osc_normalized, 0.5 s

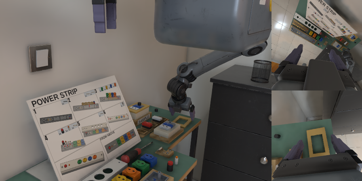R 304 -566 42, 5 -56 -83, -100 -8 0, 94. L 323 -7 490, -2 -5 -100, 39 -92 3, 94. Base. Camera -194 589 549, 54 -79 -30, -82 -57 4

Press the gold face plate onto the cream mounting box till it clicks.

[0.002, 0.000, -0.120, 0.000, 0.000, 0.000, -0.99, 0.000, 0.000, 0.000, 0.000, 0.000, 0.000, -1.00, 0.000, 0.000, 0.000]
